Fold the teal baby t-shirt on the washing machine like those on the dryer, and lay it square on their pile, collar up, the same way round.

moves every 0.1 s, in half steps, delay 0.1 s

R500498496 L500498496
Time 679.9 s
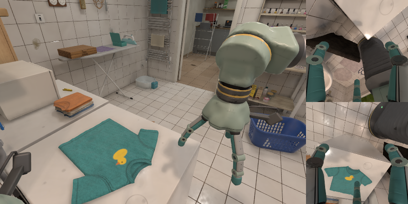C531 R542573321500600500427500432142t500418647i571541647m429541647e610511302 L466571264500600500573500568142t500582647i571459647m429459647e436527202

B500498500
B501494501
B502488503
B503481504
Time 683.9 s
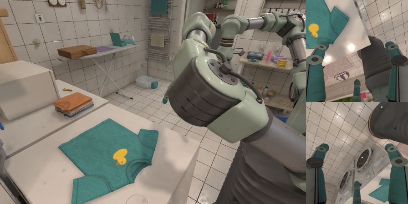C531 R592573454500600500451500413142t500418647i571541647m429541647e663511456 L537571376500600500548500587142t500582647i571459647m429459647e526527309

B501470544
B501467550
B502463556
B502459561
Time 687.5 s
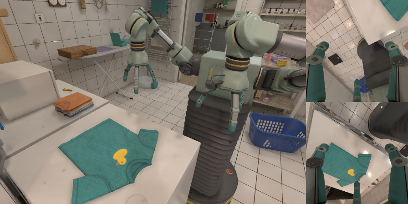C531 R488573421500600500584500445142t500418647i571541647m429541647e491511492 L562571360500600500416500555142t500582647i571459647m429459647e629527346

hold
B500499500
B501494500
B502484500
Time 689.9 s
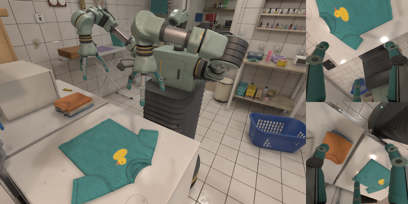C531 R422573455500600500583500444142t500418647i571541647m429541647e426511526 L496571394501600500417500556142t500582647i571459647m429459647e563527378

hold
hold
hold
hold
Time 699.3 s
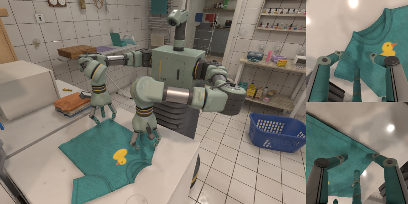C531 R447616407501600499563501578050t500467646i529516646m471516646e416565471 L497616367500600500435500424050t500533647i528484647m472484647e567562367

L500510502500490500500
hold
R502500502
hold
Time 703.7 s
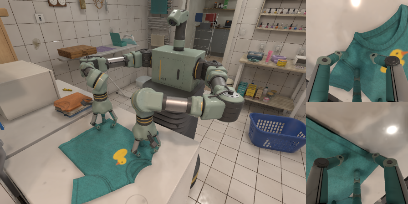C531 R446624407500600500562500579044t500470646i526515646m473515646e416569470 L497624367500600500438500422045t500531646i525485646m474485646e567568366

Rt500516494i481489491m520489491 Lt500487496i484510493m517510493
R500500502500500500500t500512496i487492494m514492494 Lt500487496i485509493m517509493
R502498502t500503501i497498501m503498501 Lt500494499i494503499m507503498
R502500502t500498503i504502504m496502504 L502500502t500499501i500499502m499499502
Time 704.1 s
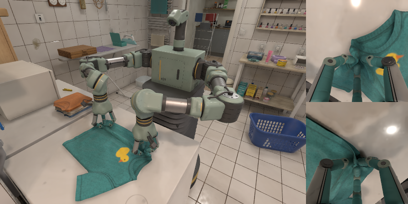C531 R446625407500600500562500579008t500485641i509505639m491505639e416570470 L497625367500600500438500422009t500516641i509495639m491495639e567568366

R502504502i506503505m495503505 Lt500502503i504497504m496497504
R502506502t500498503 L500504502t500503503i504497504m495497504
R500508502t500497503i504502503m497502503 Lt500503503i505498504m495497504
Rm496502503 L500506502
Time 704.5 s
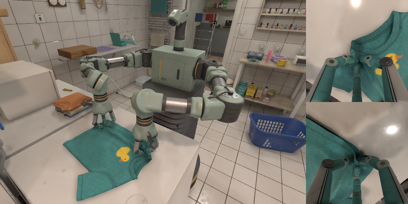C531 R446624407499600499562501579014t500484644i513507643m487507643e416570470 L497625367500600500438500422015t500517643i513492644m487492643e567568366

R500508502i503502502 Li503499502
R500506500t500496502i504502502m496502502 Lt500504502i503498502m497498502
Rt500493502i506504502m494504502 L500506500t500506502i506496502m494497502
Rt500490503i509505503m491505503 Lt500509502i509495502m491495502
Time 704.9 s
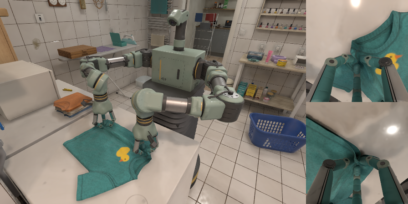C531 R446624407499600499562501579017t500483644i514508644m486508644e416570470 L497624367500600500438500421017t500517644i514492644m486492644e567568366

R502506502t500490503i509505503m490505503 L502506500t500509502i510494502
Rt500490503i509505503m490505503 L502506502t500509502i509495502m491495502
R502506502t500491503i509505503m490505503 L502504502t500508503i509495503m492495503
R500506502t500491502i509505502m490505502 Lt500508503i508496503m492495503
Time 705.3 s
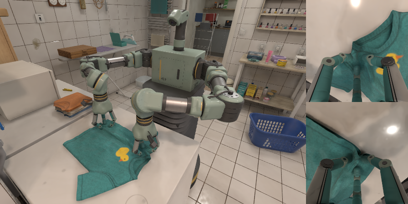C531 R447624407499600499562501579028t500477645i519511645m481511645e416570470 L497624367500600500438500422030t500524645i519488645m481489645e567568366

R500506502t500492502i509505503m491505503 Li508496503m492496503
R500506502t500501500i500499500m500499500 Lt500500501i499501500m500500501
Rt500508498i492495498m508495498 Lt500493498i491506497m508505497
Rt500515495i485490493m516491493 L502506500t500487495i484510493m515509493
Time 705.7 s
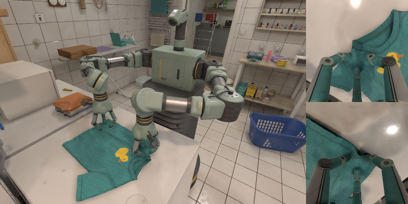C531 R446624407499600499562501579032t500475646i520512645m480512645e416570470 L497624367500600500438500422032t500525646i520488646m480488645e567568366

R500504502t500516493i481489490m519489490 L502504502t500488495i485509493m515509493
Rt500514494i483490490m517490490 Lt500489496i486508493m514508493
R502500504t500506498i492496497m508495497 Lt500495499i494504498m506504498
R502500504t500500501i499500501m502500501 L502500504t500499501i498500500m501500501
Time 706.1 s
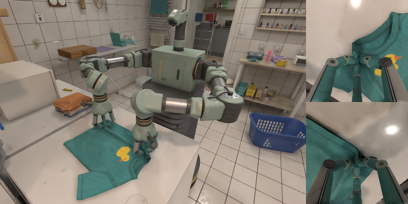C531 R446625407500600500562500579003t500488641i507504640m492504640e416570470 L497625367500600500438500422006t500513642i509496641m492496640e567568366

R502502502t500498503i501502503m499501503 L502502502t500501502i500499502m499499503
R502506502t500497503i503502503m497502503 Lt500502502i502498502m498498503
Rt500497503i503503503m497503503 Lt500503502i503498502m497497502
Ri504502503m497502503 Lt500503502i503498502m497498502
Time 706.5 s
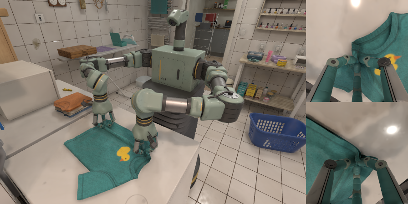C531 R446625407499600500562501579006t500488643i509505642m491505642e416570470 L497625367500600500438500422008t500514643i510495643m490495643e567568366

R502506502t500496503i504502503m496502503 Lt500503502i503498502m497498502
Li503498502m497498502
Rt500494503i506503503m494503503 L502506500t500505502i504497502m496497502
R500506502t500493503i507504503m492505503 Lt500506503i506497503m494496503
Rt500492503i508505503m492505503 Li506496503m494496503
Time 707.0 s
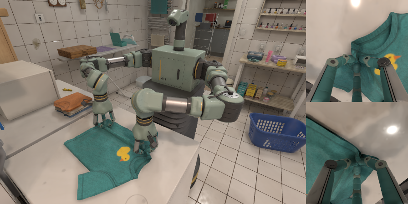C531 R447624407499600499562501579009t500486644i511506644m490506644e416570470 L497624367500600500438500422013t500515644i512493644m488493644e567568366

R500506502t500492503i509505503m491505503 L502504502t500506503i507496503m493496503
R500506502t500491503i509505503m491505503 Lt500507503i507496503m493496503
Rt500498501i501500501m499500501 Lt500503502i503498502m497498502
R500506502t500503500i495497499m505497499 L500506500t500500501i499501500m501501500
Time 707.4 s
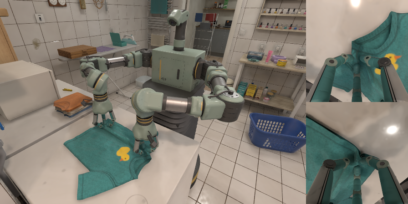C531 R446624407499600499562501579018t500482645i514509645m486509645e416570470 L497624367500600500438500422021t500518646i516491646m484491646e567568366

Rt500509497i489493495m511493495 L500506500t500496498i494504497m506504497
R500504502t500511496i486492493m513492493 Lt500493497i491506496m509506496
R502504502t500512495i485491491m515491491 L502504502t500490495i486508493m513508493
Rt500508497i489494494m511494494 Lt500488494i484509490m516509490
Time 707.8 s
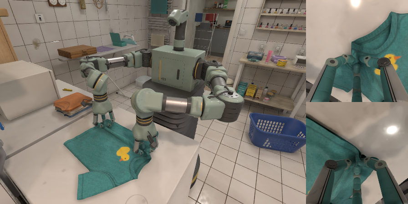C531 R446625407499600500562501579003t500489643i508504642m492504643e416570470 L497625367500600500438500422006t500512643i509495643m491495643e567568366

Rt500512494i484491489m516491489 Lt500483491i478512484m521512485
R502504502i484491489m517491489 L502502502
Ri485491490m516491490
Rt500510495i486492491m515492491 L502504502i480512485m519511486
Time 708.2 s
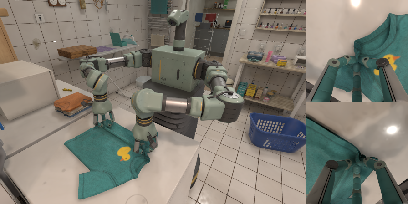C531 R446624407499600500562501579003t500490643i508504643m492504643e416570470 L497625367500600500438500422004t500511643i508495643m493495642e567568366

Rm514492491 Lt500485492i481511486m518510487
Rt500509496i487493492m513493492 Lt500486493i482511487m517510488
Ri488493493 Lt500487493i482510488m516510489
Rt500508496m512493493 L502504502500500500500i483510488m516509489
R502506502t500515492i481489487m520489486 Lt500482489i476514482m522513483
Rt500516491i479488485m522488484 Lt500480488i475515480m523514481
R502504502t500519488i476486481m525486480 Li475515479m524514480
Rt500520487i475486479m526485478 L502506502
hold
L502504502
hold
hold
R502506502
hold
R502504502
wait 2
R502494502 L502492502
R502482504502500498500 L502480502
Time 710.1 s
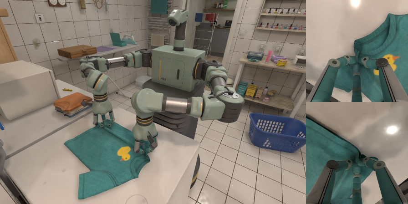C531 R446624407499600500562501579002t500490643i507504643m492504643e416570470 L497625367500600500438500422003t500510643i508495643m493495643e567568366

R502466504 L502464502
R502452502 L502450502i475515479
R502440504 L504438506
R504432506500498500500 L504432508
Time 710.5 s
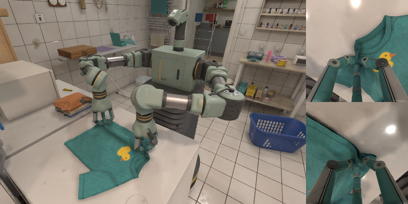C531 R447618407500600500562499578002t500490643i507504643m492504643e416566470 L497618367500600500438500422003t500510643i508495643m493495643e568564366

R504426506 L506426508500498500500
R506420508 L508422510
R508416510 L510416512
R510412512500498500500 L510412516
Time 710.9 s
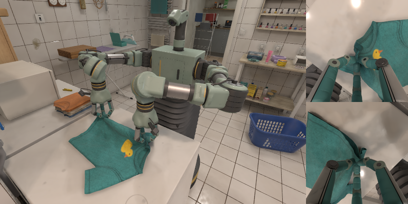C531 R447606408500600500561500579002t500490643i507504643m492504643e417558471 L498606368500600500439500421003t500510643i508495643m493495643e568556367

R512408514 L514408520500498498500
R512406518 L514406522
R514406520500498500500 L518406524
R516406524 L520406528500498500500
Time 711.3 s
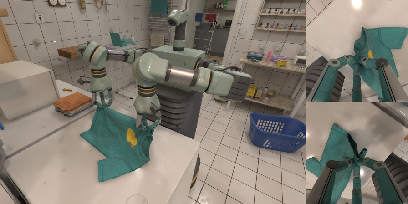C531 R449592410500600500560500580002t500490643i507504643m492504643e418549472 L500592372501600500439500421003t500510643i508495643m493495643e569547369

R518406526 L522408530
R520408530500498500500 L524408534500498500500
R522410532 L524410536500498500500
R524412534502498500500 L526412538
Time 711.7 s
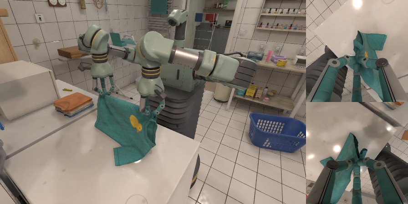C531 R451580414500600500560500580002t500490643i507504643m492504643e420539474 L503580376500600500440500420003t500510643i508495643m493495643e571537372

R526416536 L528416540500498500500
R526420538500496500500 L530420542
R528426540 L530426544500498500500
R528430540e512462516 L530430544500498500500e510464516
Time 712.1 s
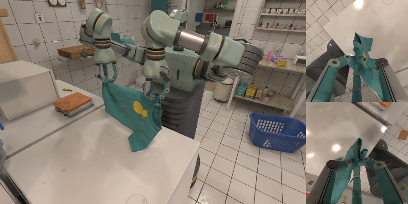C531 R455567419500600500559500581002t500490643i507504643m492504643e423530477 L507567382500600500441500419003t500510643i508495643m493495643e574529375

R528436540500498500500 L530436544
R528440540 L530442544500498500500
R528448540502498500500 L530448544
R528452540 L530454544500496500500
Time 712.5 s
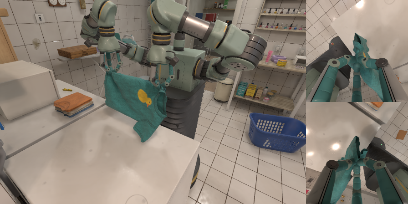C531 R459558425500600500558500582002t500490643i507504643m492504643e424525480 L511558388500600500442500419003t500510643i508495643m493495643e576524377

R526458538500498500500 L530458542
R526464538500498500500 L528464540
R524470536 L526470538
R524476534 L526474536
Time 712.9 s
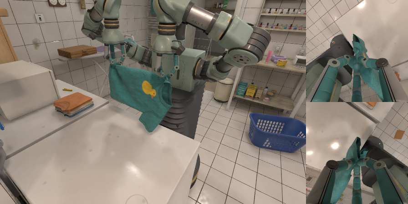C531 R463552431500600501557499582002t500490643i507504643m492504643e425521483 L515552394500600500443500418003t500510643i508495643m493495643e578520379

R520480530500498500500 L524480534502498498500
R520482528 L522482532
R518486526 L520486528
R516490522 L518490526
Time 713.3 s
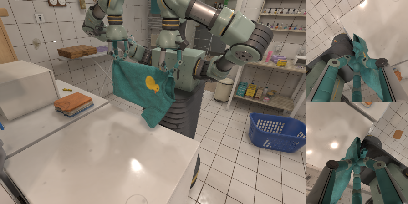C531 R466550435500600501556499583002t500490643i507504643m492504643e426519485 L519550399501600500443501418003t500510643i508495643m493495643e580519380

R514492520e502492510 L514492522
R512494516e502490510 L512494518
hold
L506498508
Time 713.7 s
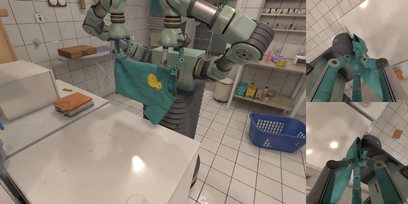C531 R467549438500600501556500583002t500490643i507504643m492504643e426518486 L521549402501600500444501417003t500510643i508495643m493495643e580518380

hold
hold
L502498502
hold
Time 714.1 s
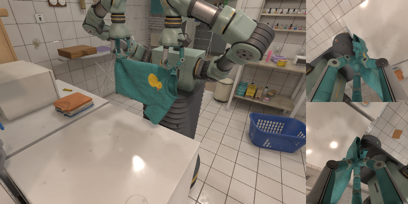C531 R467549438500600501556499583002t500490643i507504643m492504643e426518486 L521549402501600501444501417003t500510643i508495643m493495643e580519380

hold
L502498502498498502500
hold
hold
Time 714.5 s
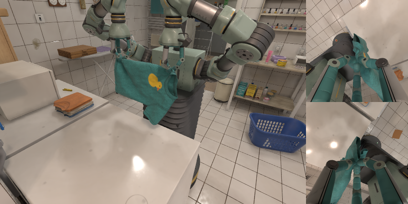C531 R467549438500600501556499583002t500490643i507504643m492504643e426518486 L521549402500600500444500417003t500510643i508495643m493495643e581519380

L502498502500500500500
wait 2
R506498508498498500500 L504496508
R508498514 L508496512498498502500
R512498520 L512496518
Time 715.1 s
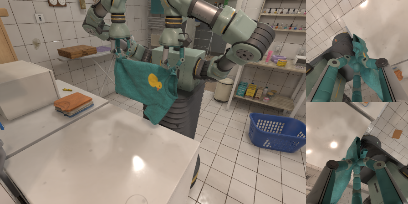C531 R468549438500600500556500583002t500490643i507504643m492504643e426518487 L521549403500600500444500417003t500510643i508495643m493495643e581519380

R514498524 L516498522
R516500526 L518500524
R518502528 L518502526
R520504530 L520504528
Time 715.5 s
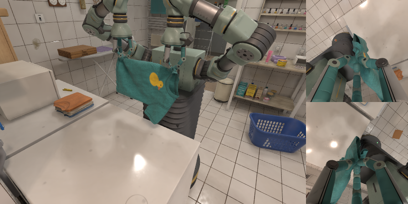C531 R470549441500600500555500583002t500490643i507504643m492504643e425518488 L523549405500600499445499417003t500510643i508495643m493495643e581519380

R520508532 L520508530
R522514532 L522514532
R522522532 L520522532
R520530530 L520530530
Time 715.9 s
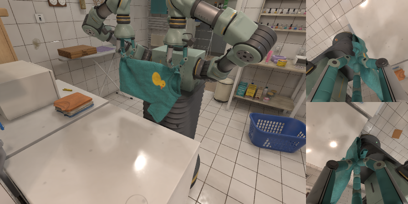C531 R472551446500600500555500583002t500490643i507504643m492504643e424520488 L526551410499600499445499417003t500510643i508495643m493495643e581521379

R518536524 L516536526
R510538514 L510538516
R504540504 L502540504
R492538490 L492538488
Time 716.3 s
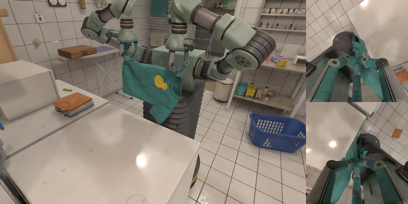C531 R475556449500600500555500583002t500490643i507504643m492504643e422524486 L528556413500600499445499417003t500510643i508495643m493495643e580525376

R484536476 L484536474
R474532464 L476532462
R470530454 L470530456
R466530450 L466530450
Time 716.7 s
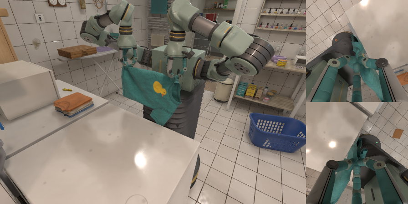C531 R471563444500600500555500583002t500490643i507504643m492504643e420528485 L525563408500600499445499417003t500510643i508495643m493495643e580529374

R466530450 L466530450
R466532450 L468530450
R468532452 L468532452e490528488
R470534454 L470534454
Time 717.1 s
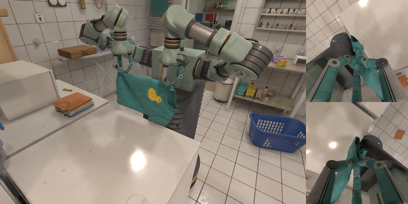C531 R467567437500600500556500583002t500490643i507504643m492504643e419531483 L520567401500600500445500417003t500510643i508495643m493495643e579532373

R470534456 L470536456
R470536458 L470536456
R472536460 L472536458
R472538460 L472536460
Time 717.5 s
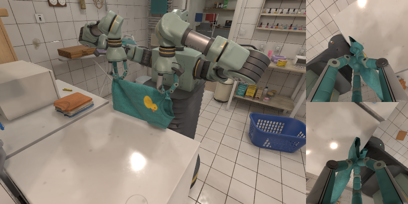C531 R462573430500600500556500583002t500490643i507504643m492504643e419535481 L515573394500600500445500417003t500510643i508495643m493495643e577536371

R472538460 L472538460
R472540458 L472540458
R472540458 L472540458
R472540458 L472540458
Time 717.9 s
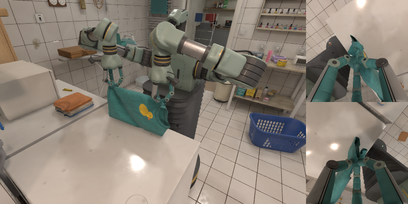C531 R457579423500600500555500583002t500490643i507504643m492504643e418538478 L510579387500600500445500417003t500510643i508495643m493495643e576540370

R472540458 L472540458
R472540458 L472540458
R470540456 L470540456
R470542456 L470540456
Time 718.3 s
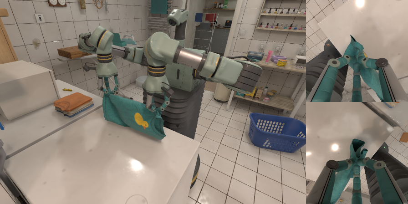C531 R452587415500600500555500583002t500490643i507504643m492504643e418542475 L505587379500600500445500417003t500510643i508495643m493495643e573544369

R470542456 L470540456
R470542456 L472540456
R472540458 L472540456
R472540458 L472540456
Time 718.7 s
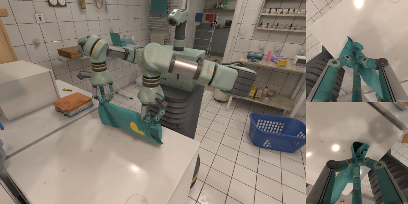C531 R448593409500600500555500583002t500490643i507504643m492504643e419546472 L501592373500600500445500417003t500510643i508495643m493495643e570547369

R472540460 L472540458
R472540460 L472540460
R474540462 L474540460
R474540462 L474540462
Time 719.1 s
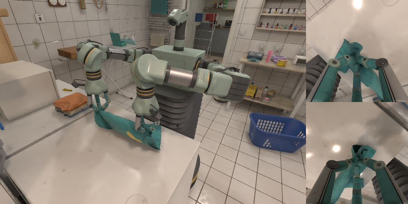C531 R443600401500600500556500583002t500490643i507504643m492504643e420549468 L496600365500600500445500417003t500510643i508495643m493495643e566551368

R476538464 L476538462
R476536464 L476538464
R476536466 L478536466
R478534466 L478534468
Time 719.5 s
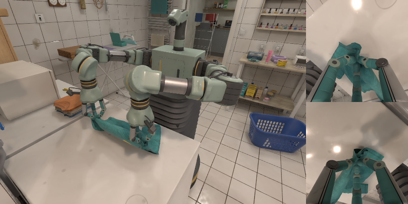C531 R439606395500600500556500583002t500490643i507504643m492504643e422553464 L492606359500600500445500417003t500510643i508495643m493495643e562555369

R478534468 L478532468
R480532470 L478530470
R480530470 L480528470
R480526472 L480526470
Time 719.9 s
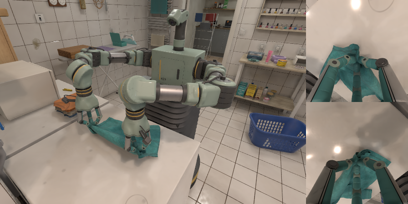C531 R436611391500600500556500583002t500490643i507504643m492504643e424556460 L489611355500600500445500417003t500510643i508495643m493495643e558557370

R480524472 L482526472
R482522474 L482522472
R484520476 L484520474
R484518478 L486518476
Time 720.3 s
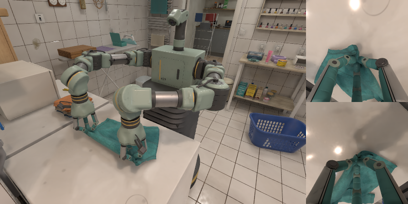C531 R433615386500600500556500583002t500490643i507504643m492504643e427558456 L486615350500600500445500417003t500510643i508495643m493495643e553560371

R486516478 L486516478
R486514480 L486514480
R488512482 L488512482
R490510484 L490510486
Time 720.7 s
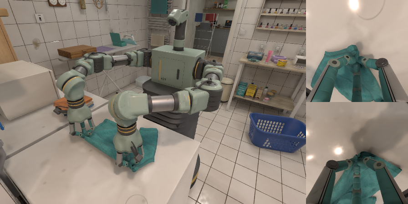C531 R430618382500600500556500583002t500490643i507504643m492504644e430560453 L483618346500600500445499417003t500510643i508495643m493495643e549561372

R492508488 L492508488
R496506492
L498502498
hold
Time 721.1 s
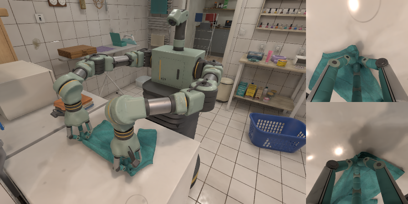C531 R429620380500600500555500583002t500490643i507504643m492504644e432561451 L482620344500600500445499417003t500510643i508495643m493495643e547562373

Ri475485479
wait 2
R502498502i476486480m526486479 L502498500
R500500502t500518490i478487483m523487482 L500500500t500482489i477514482m522513483
R500502500t500512494i485491490m517491489 L500502500t500487493i482511487m517510488
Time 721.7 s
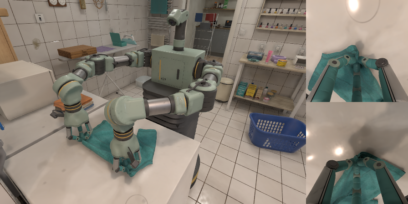C531 R429620380500600500556500583002t500490644i507504643m492504644e432561451 L481620343500600499445499417003t500510643i508495643m493495643e547562373

Rt500510495i487492492m514492491 L500502500t500489494i484510489m515509490
R500502500t500505497i492495495m509495494 L500502500t500493496i489506493m510506494
Rt500497500i502501500m500501499 L500502500t500503500i500500499m498499500
R500500500t500489502i511506503m490506502 Lt500511503i510494503m489494504
